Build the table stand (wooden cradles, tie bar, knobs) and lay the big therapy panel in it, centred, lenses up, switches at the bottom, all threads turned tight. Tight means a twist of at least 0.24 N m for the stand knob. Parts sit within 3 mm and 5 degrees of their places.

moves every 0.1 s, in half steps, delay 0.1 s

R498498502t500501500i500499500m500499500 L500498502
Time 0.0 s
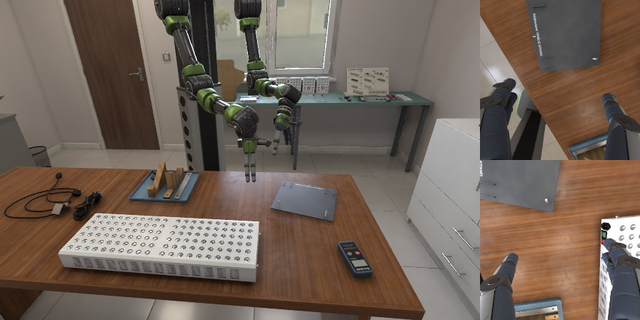C527 R507628481507599492488493401126t500425646i512574647m488574647e452555538 L543620520502600492444494417126t500575645i512426647m488426647e520563620

R495488495495504497500t500509500i500491500m500491500 L503486508
R487474484491508493500t500512500i500488500m500488500 L510466515500502498500
R467470479486514490500t500511499i500489499m500489499 L523452531499504494500
R437476481486518488500t500510499i500490499m500490499 L538448551501506490500
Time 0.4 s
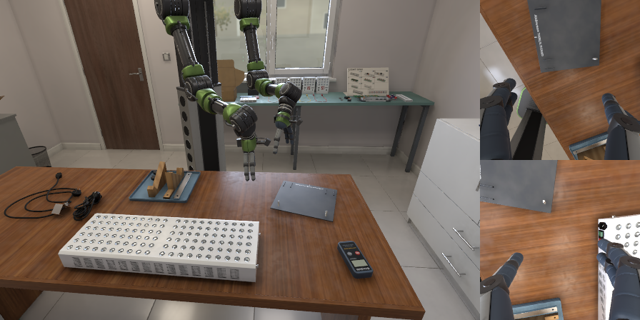C527 R507626479509599489486491401111t500435646i512563647m488563647e451556538 L544618521502600492444495417126t500575645i512426647m488426647e520563620

R401490488488524488500t500511500i500489500m500489500 L555450573501508482500
R370500493490528487500t500512500i500488500m500488500 L572448593500512476500
R344506497490532487500t500512500i500488500m500488500 L586446607500516472500
R328510501490532487500t500512500i500488500m500488500 L594444618499518468500
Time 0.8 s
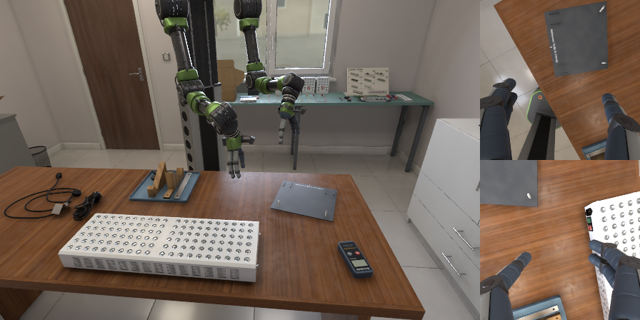C527 R491624476514597482473486405085t500448645i512550647m488550647e441561546 L553610532511599492440500420126t500575645i512426647m488426647e519565627

R321510506490534489500t500512500i500488500m500488500 L599442623499518466500
R317512509492534489500t500512500i500488500m500488500 L601442627499518464500
R318512511492534489500t500504500i500497500m500497500 L603442626499518464500
R316514511490534489500t500515497i500489498m500489498 L601442627499518466500
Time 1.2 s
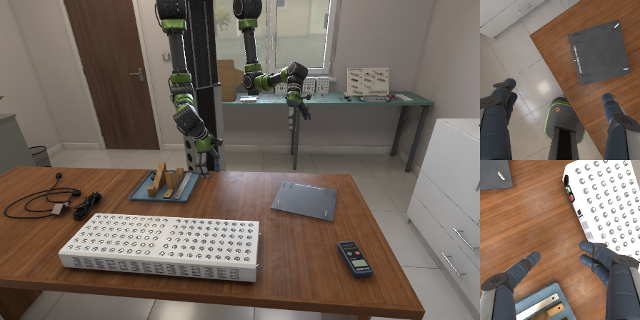C527 R459626476517595473452484413056t500463646i512536647m488536647e427567561 L571599554530595488432512427126t500575645i512426647m488426647e515567640

R316514511491534491500t500503500i500498500m500498500 L601442627497518466500
R316514511489536492500t500515497i500488498m500488498 L602442629497518464500
R317514509487538492500t500497501i500500501m500500501 L604442628495518464500
R319514504485538492500 L604444628495518464500
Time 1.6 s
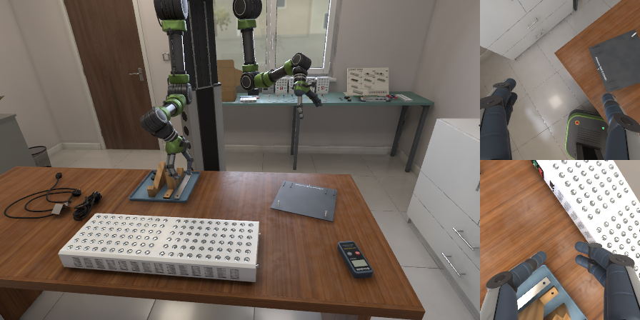C527 R430628477517592465436483425037t500474644i512528645m488528645e423568568 L587590574546587482429524434126t500575645i512426647m488426647e512568646

R326514501483538492500 L601444625493518467500
R338512497483536494500 L599446621493518467500
R366510497485530496500 L586452607494514471500
R397512499490522499500 L572460589494512475500
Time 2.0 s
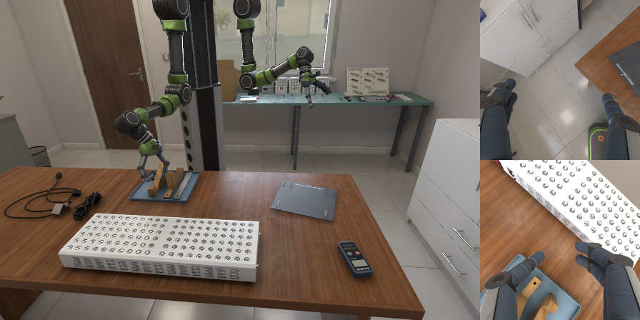C527 R407630476514588455423481439047t500467645i512531647m488531647e422568569 L601582590557578474427533440126t500575645i512426647m488426647e511568648

R433510500494514501500 L549472561495508482500
L530484536
hold
L503498508
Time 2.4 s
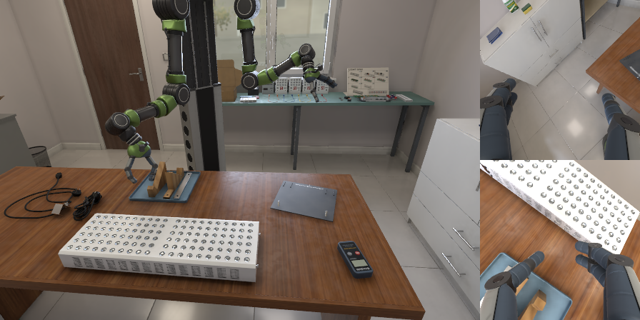C527 R396631476511586451418479446047t500467645i512531647m488531647e419567567 L609578600562572469428538442126t500575645i512426647m488426647e512568648

R498498500
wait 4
R498498502 L499498504
hold
hold
hold
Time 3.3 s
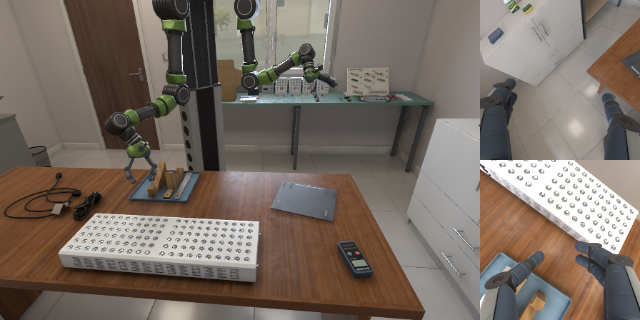C527 R396631476510586451418479446047t500467645i512531647m488531647e419567567 L609578600563572470428538442126t500575645i512426647m488426647e512568648

hold
B501502497
B505508491
B511516481
R505496503 B517525471
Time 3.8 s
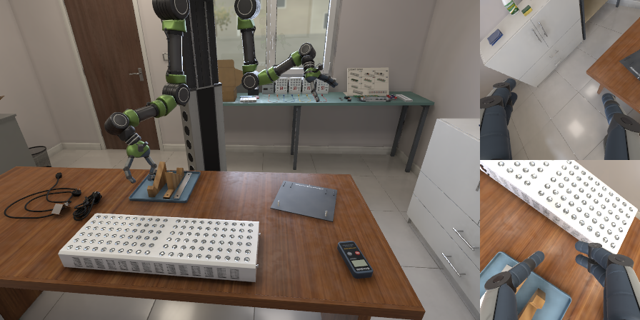C527 R395632477510586451417479448047t500467645i512531647m488531647e420567568 L610577598562572469427539443126t500575645i512426647m488426647e514568648

B523533461
B528540453
B532545446
B535550440
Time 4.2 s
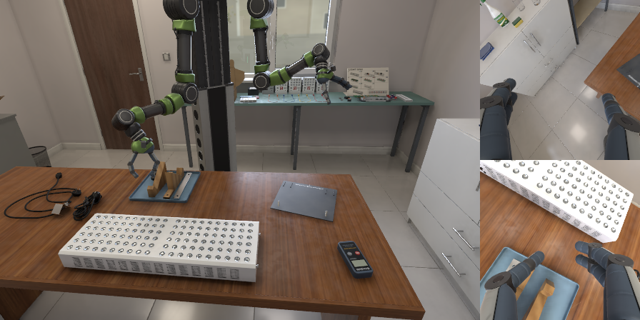C527 R396631488503586450411479459047t500467645i512531647m488531647e433568575 L626578579557572460420538454126t500575645i512426647m488426647e537568640

B538553435
B541556431
B543557429
L502502500 B543558428
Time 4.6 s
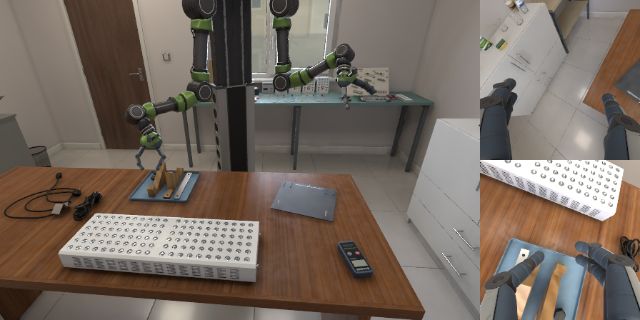C527 R398631504493586450405479477047t500467645i512531647m488531647e451567581 L641577548549572450413538470126t500575645i512426647m488426647e566568625

B542558429
B541556432
B538553436
B535548441
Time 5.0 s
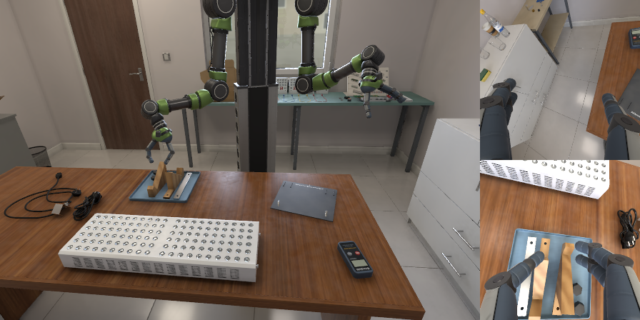C527 R404631518483586453402479497047t500467645i512531647m488531647e471567584 L651578513538572442408538488126t500575645i512426647m488426647e592568604

B531544447
B527538454
B521531462
B515523472
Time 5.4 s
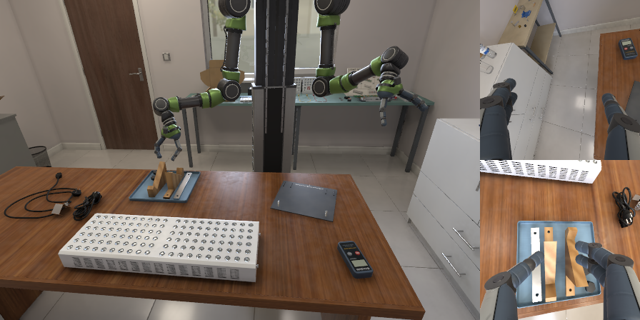C527 R409631527477586455403479510047t500467645i512531647m488531647e484567584 L653578489529572437408538501126t500575645i512426647m488426647e607568587

B510515482
hold
hold
hold
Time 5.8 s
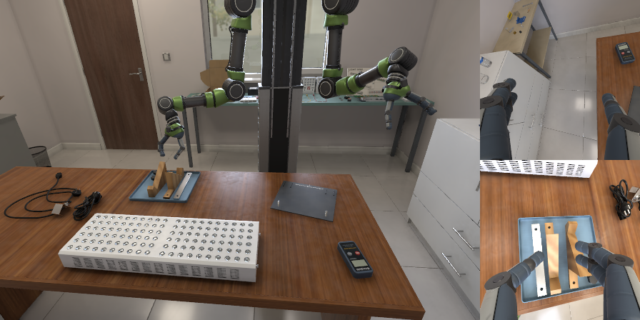C527 R410631530475586456403479513047t500467645i512531647m488531647e487567583 L653578483527572436408538503126t500575645i512426647m488426647e610568583

R498516502 B500501499
R504530499500498500500
R508542497500496500500
R508544497
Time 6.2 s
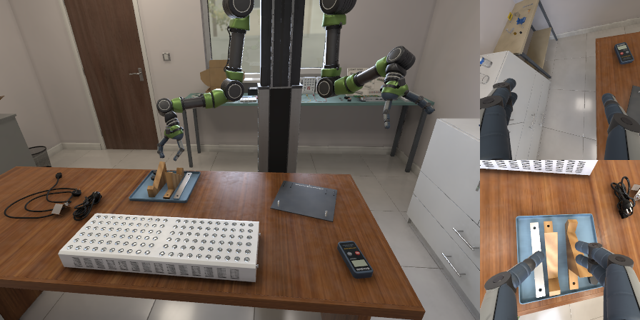C527 R410635530476586456403479512047t500467645i512531647m488531647e487567583 L652578483527572436408538504126t500575645i512426647m488426647e610568583

R504534499
hold
hold
hold
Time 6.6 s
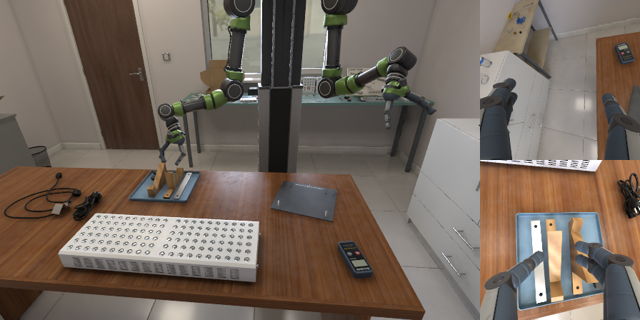C527 R411639529476586456403479511047t500467645i512531647m488531647e486567583 L652578483527572436408538504126t500575645i512426647m488426647e611568583

hold
hold
hold
hold
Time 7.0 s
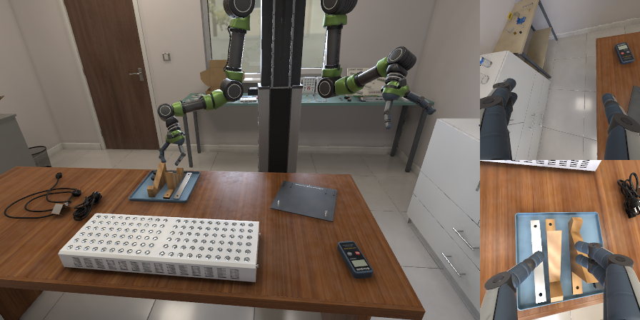C527 R410639529476586456403479512047t500467645i512531647m488531647e486567583 L652578483527572436408538504126t500575645i512426647m488426647e610568583

hold
R499516496
R500532488
R499546482
R499550480498498500500
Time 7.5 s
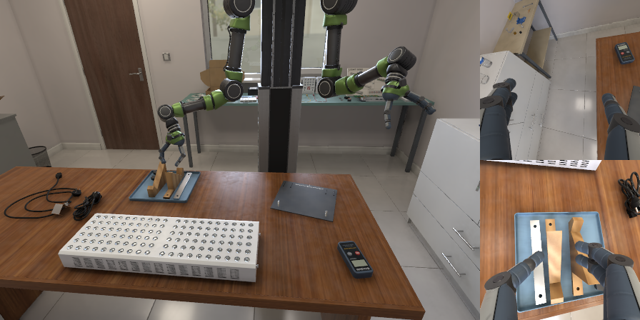C527 R410642528476587456403479512047t500467645i512531647m488531647e484567582 L652578483527572436408538504126t500575645i512426647m488426647e610568583

R499548482
R502546484
R500540486
R500536488
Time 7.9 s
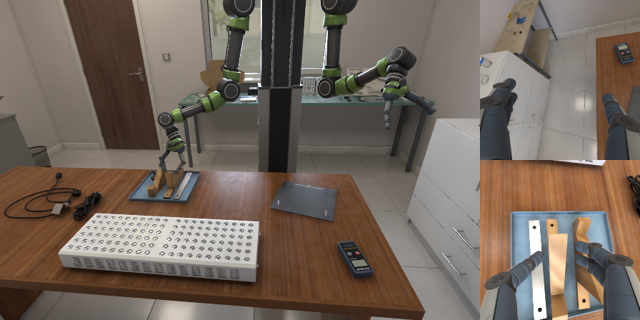C527 R410650525477586455403479511047t500467645i512531647m488531647e480566580 L652578483527572436408538504126t500575645i512426647m488426647e610568583

R501532490
R501528492
R499520494
hold
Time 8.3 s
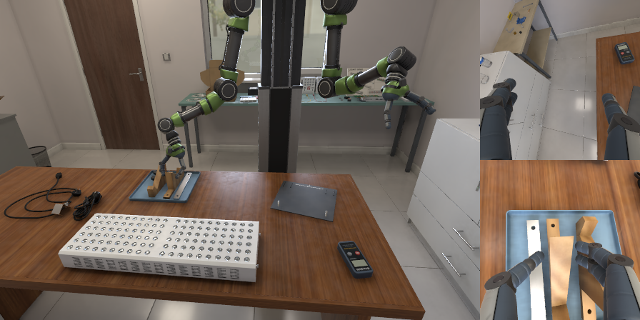C527 R410656523477586455403479511047t500467645i512531647m488531647e477566579 L652578483527572436408538504126t500575645i512426647m488426647e610568583

R500504500
hold
hold
hold
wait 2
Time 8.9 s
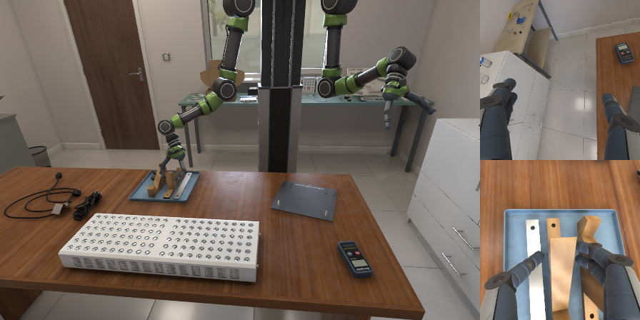C527 R410657522477586455403479511047t500467645i512531647m488531647e477565578 L652578483527572436408538504126t500575645i512426647m488426647e610568583

R500498500
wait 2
Rt500505500i500495500m500495500
hold
Ri500495500m500495500
Rt500505500i500495500m500495500
Ri500495500m500495500
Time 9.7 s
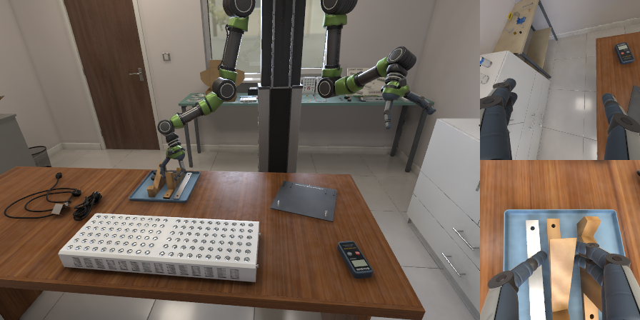C527 R410657522477586455403479511038t500472645i512527647m488527647e477565578 L652578483527572436408538504126t500575645i512426647m488426647e610568583

Rt500504500i500495500m500495500
Rt500504500i500495500m500495500
Rt500502500i500499500m500495500
Rt500499500m500495500
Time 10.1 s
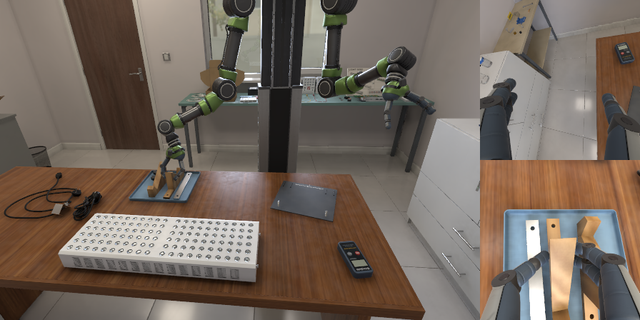C527 R410657522477586455403479511029t500476645i512522647m488521647e477565578 L652578483527572436408538504126t500575645i512426647m488426647e610568583

Rt500506498i500494498m500496498
Rt500519493i500485495m500487495
Rt500530486i500477491m500479491
Rt500531485i500475490m500477490
Rm500476490
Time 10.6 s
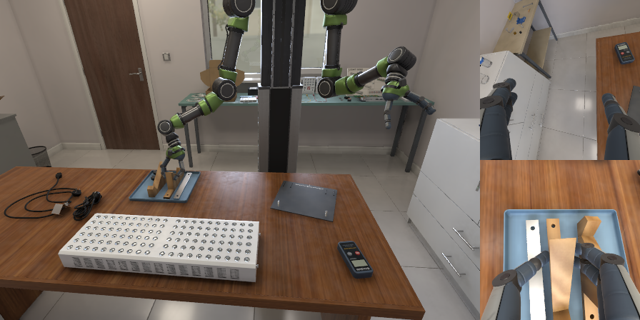C527 R410657522477586455403479511024t500478644i512521646m488519646e477565578 L652578483527572436408538504126t500575645i512426647m488426647e610568583

R500498502
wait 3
R500492502
R502482502
R502470502
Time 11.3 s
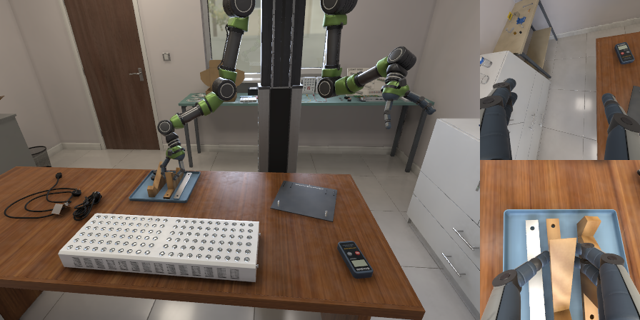C527 R410656522477586455403479511024t500479644i512521646m488519646e477565578 L652578483527572436408538504126t500575645i512426647m488426647e610568583

R504460499
R515448492
R534432481
R559424463502502500500
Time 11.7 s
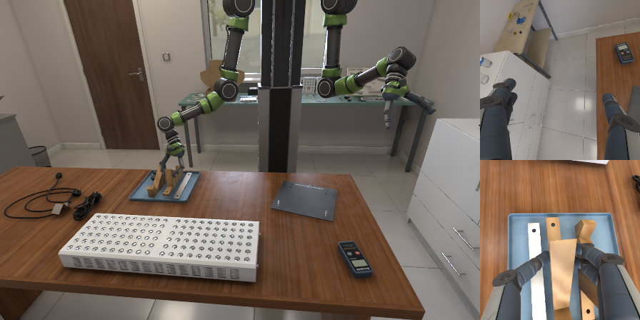C527 R410652522477586455403479511024t500479644i512520646m488519646e480566579 L652578483527572436408538504126t500575645i512426647m488426647e610568583

R585424443502504500500
R609432427
R623440417500506500500
R633448412500506498500
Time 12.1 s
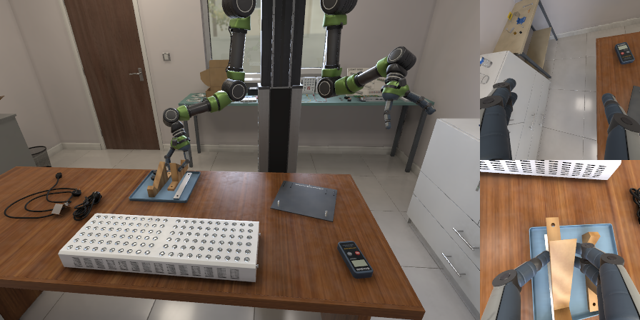C527 R424639513476587456403479512024t500479644i512520646m488519646e493568584 L652578483527572436408538504126t500575645i512426647m488426647e610568583

R638450409500508498500
R640452407500508498500
R642452406500508498500
R644452406500508498500
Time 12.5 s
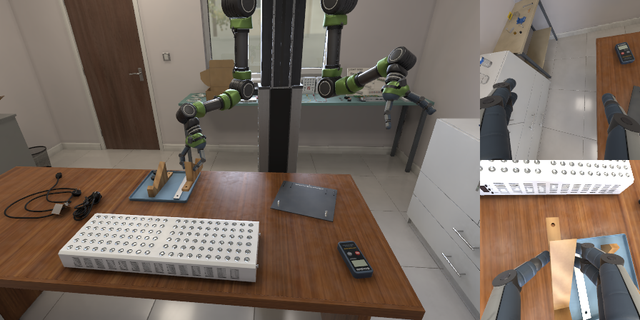C527 R443632500474587458404479516024t500479644i512520646m488519646e499568588 L652578483527572436408538504126t500575645i512426647m488426647e610568583

R646452408500506498500
R649452413500506498500
R650450417499506496500
R655448425499508496500
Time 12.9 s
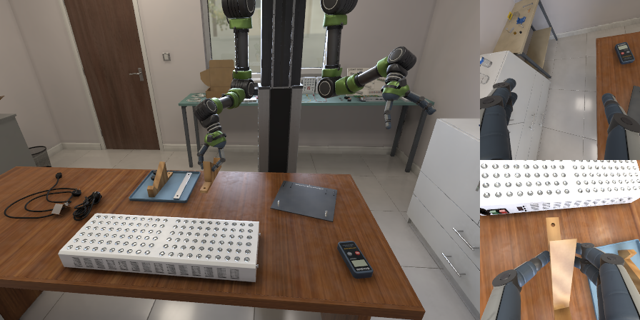C527 R469624484472587460404479521024t500479644i512520646m488519646e499568590 L652578483527572436408538504126t500575645i512426647m488426647e610568583

R656446433499508496500
R661446442502508498500t500529487m500475489
R663444452502506498500
R666444462502506498500
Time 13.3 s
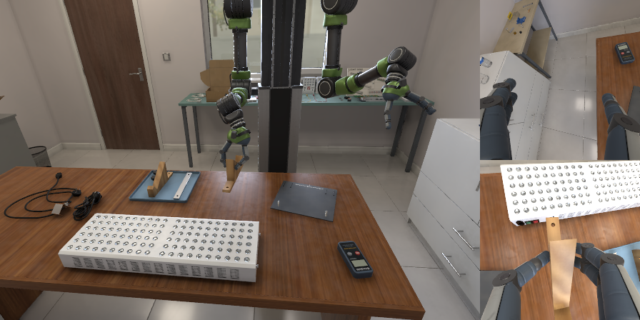C527 R490617474472588461405480525024t500479644i512520646m488519646e498568586 L652578483527572436408538504126t500575645i512426647m488426647e610568583

R668444471500508498500
R667444482499508496500
R669442493499508496500
R668442504501508496500
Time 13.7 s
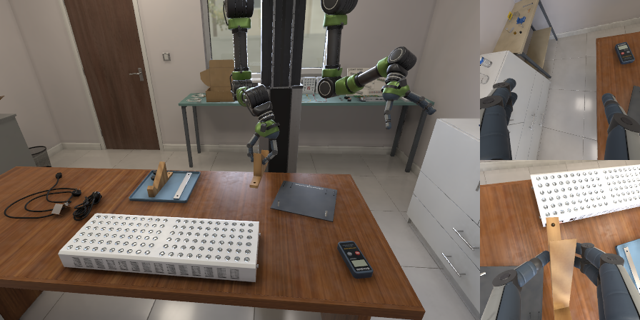C527 R517609469470588463406480529024t500479644i512520646m488519646e500568578 L653578483527572436408538504126t500575645i512426647m488426647e610568583

R668442516502508498500
R667444522502508498500
R668442526502506498500
R666444528502506498500
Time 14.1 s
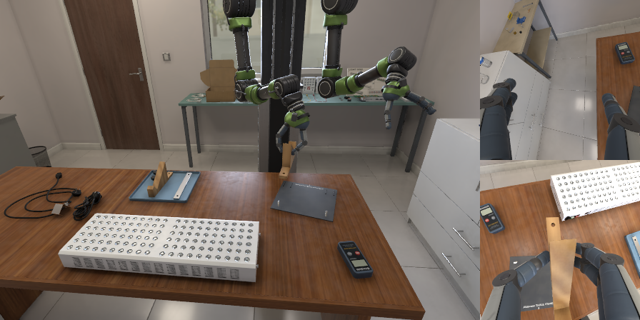C527 R547599470470589465408481533024t500478644i512520646m488519646e508566569 L653578483527572436408538504126t500575645i512426647m488426647e610568583

R664444531502506498500
R654446530501508496500
R637452526
R610462522502506498500
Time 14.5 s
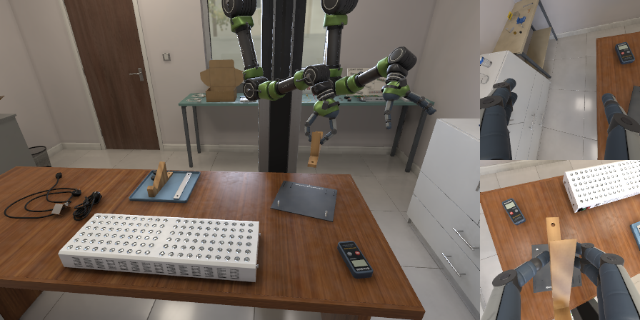C527 R573591475469589467409482537024t500478644i512520646m488519646e521562562 L653578483527572436408538504126t500575645i512426647m488426647e610568583

R583474516
R552484513
R527490508
R511494504500500498500
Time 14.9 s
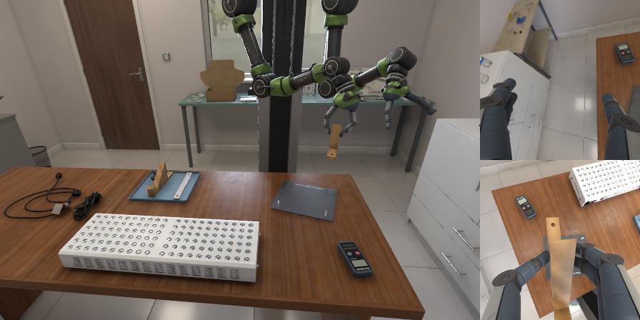C527 R586587477468589468409482538024t500478644i512520646m488519646e528559559 L653578483527572436408538504126t500575645i512426647m488426647e610568583

hold
R498498502
hold
hold
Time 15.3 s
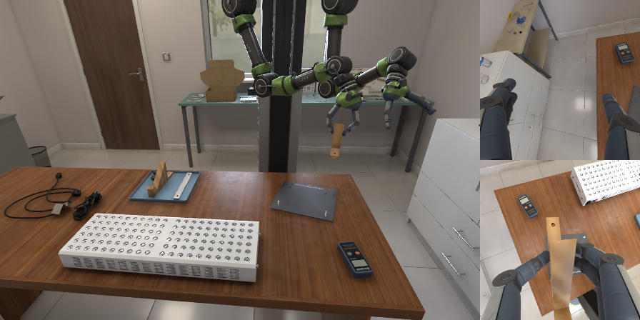C527 R587587477469589468409483538024t500479644i512520646m488519646e528559559 L653578483527572436408538504126t500575645i512426647m488426647e610568583

hold
R496498503
R495498505
hold
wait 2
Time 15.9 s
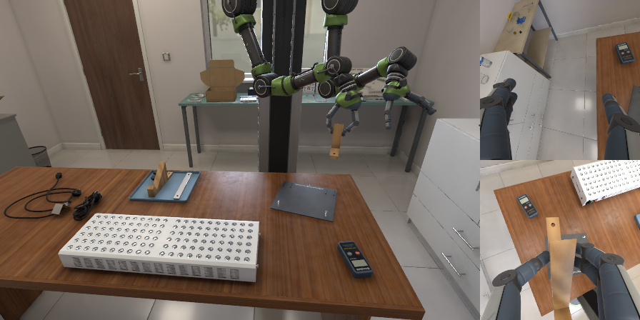C527 R587587478469589468409483538024t500479644i512520646m488519646e528559559 L653578483527572436408538504126t500575645i512426647m488426647e610568583

hold
R498500502 L498500502
R498506502e502508498 L498508502e502510498
R498518502e502520498 L498520502e502522498
R498532502e502536498 L496534503e502536498
R498546502e502546498 L496546503e500548500
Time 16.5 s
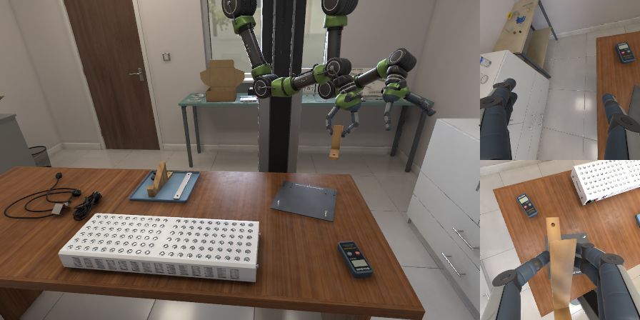C527 R587589478469589468409483538024t500479644i512520646m488519646e528560559 L653580483527572436408538504126t500575645i512426647m488426647e610569583

R498558502e500554500 L498558502e498554502
R496566503e498558500 L498566502e498556502
R496564503e498558500 L498564502e498558502
R496558503e500556498 L498558502e500558500
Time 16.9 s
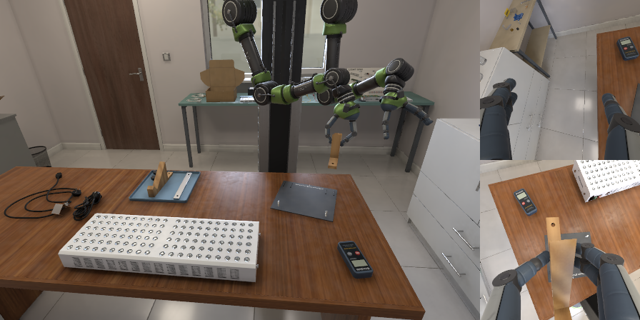C527 R587598478469589468409482538024t500479644i512520646m488519646e527568559 L653589483527572436408538504126t500575645i512426647m488426647e610577584

R498554502e502556498 L498554502e500556500
R498552502e502554498 L498552502e502556498
R498552502e502554498 L498554502e502556498
R498554502e502556498 L498554502e500556500
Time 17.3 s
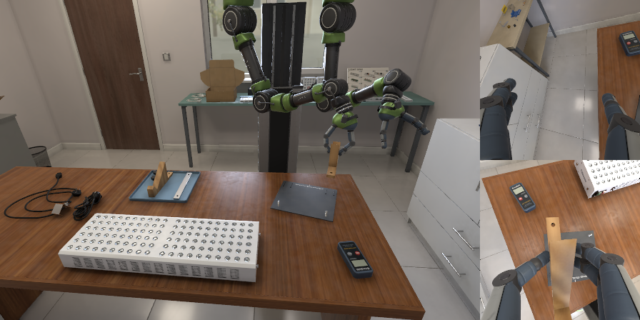C527 R587608478469589468409482538024t500479644i512520646m488519646e527579559 L653600483527572436408538504126t500575645i512426647m488426647e610588584

R498552502e502556498 L496554503e502556498
R498554502t500528488m500475488e502556498 L496554503e502556498
R498554502e502556498 L496554503e500556498
R498552502e502556498 L498552502e502556498
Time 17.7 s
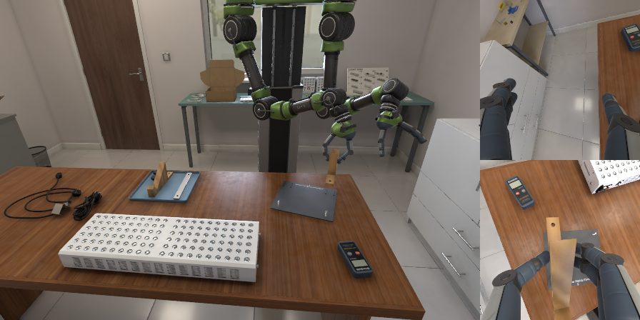C527 R587616478469589468409482538024t500478644i512520646m488519646e527586559 L653608483527572436408538504126t500575645i512426647m488426647e610595584

R498554502e502556498 L498554502e502556498
R498552502e502556498 L498554502e502556498
R498554502e502556498 L498554502e502556498
R498552502e502556498 L498554502e502556498
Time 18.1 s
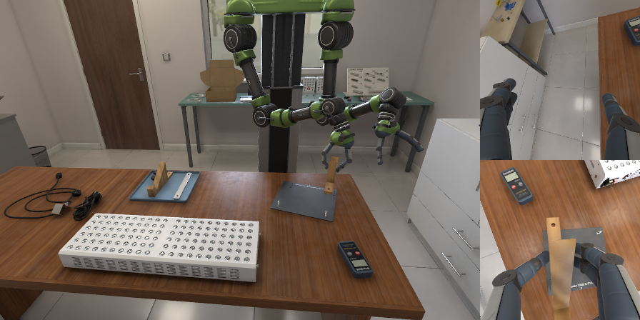C527 R587626478469589468409482538024t500478644i512520646m488518646e527597559 L653618483527572436408538504126t500575645i512426647m488426647e610606584

R498552502e502556498 L498552502e502556498
R498552502e502556498 L498552502e502556498
R498548502e502556498 L498548502e501556496
R498540502e503554495 L498542502e503556493
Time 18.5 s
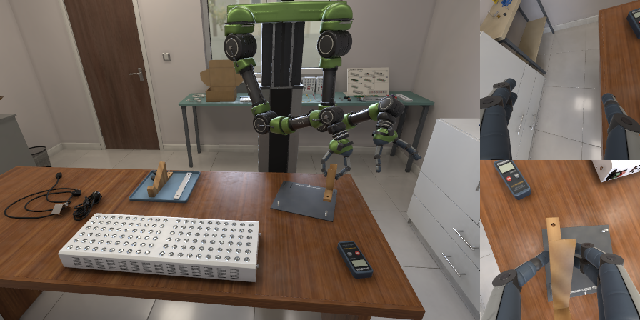C527 R587635478469589468409483538024t500478644i512520646m488518646e527606559 L653626483527572436408538504126t500575645i512426647m488426647e610615584

R498528502e503540495 L498528502e503542493
hold
hold
hold
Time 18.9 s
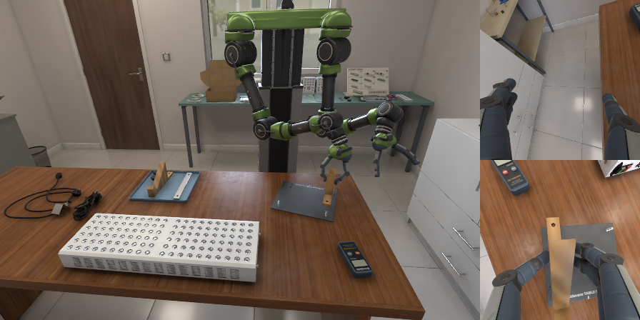C527 R587639478469589468409482538024t500478644i512520646m488518646e528611559 L653630483527572436408538504126t500575645i512426647m488426647e610620583

R499502504
R503514508
R508526511502498498500
R510538515 L498500502
R511540517
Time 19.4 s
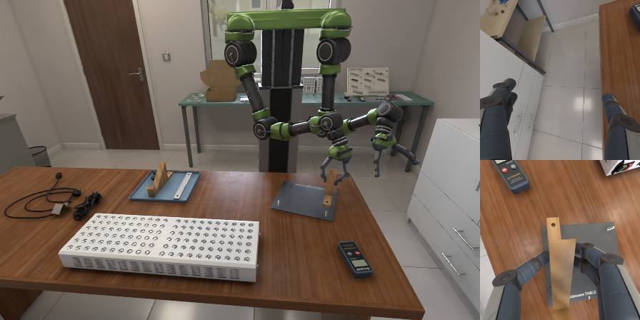C527 R587641478469589468409483538024t500478644i512520646m488518646e527612559 L653630483527572436408538504126t500575645i512426647m488426647e610620583

R506530513500498500500
R503516510
hold
hold
